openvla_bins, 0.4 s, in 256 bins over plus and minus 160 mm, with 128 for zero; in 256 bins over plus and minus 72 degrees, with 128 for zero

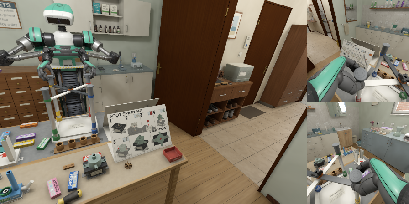R -733 -169 1100, 46 88 14, -44 36 -82, 26, tips 16 26 124, 24 66 125, 6 67 125, -10 43 56, -22 41 51. L -505 -196 1200, -13 98 -18, -99 -12 7, 26, tips 17 -24 124, 24 -66 125, 6 -65 125, -10 -43 56, -22 -42 51. Base. Camera 772, 8 -89 -44

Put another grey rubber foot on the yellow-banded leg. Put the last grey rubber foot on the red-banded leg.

128 128 128 128 128 128 83 129 117 130 129 135 129 128 135 129 128 128 128 128 128 128 128 128 128 128 128 128 83 129 139 130 129 121 129 128 122 129 128 128 128 128 128 128 128 128 128
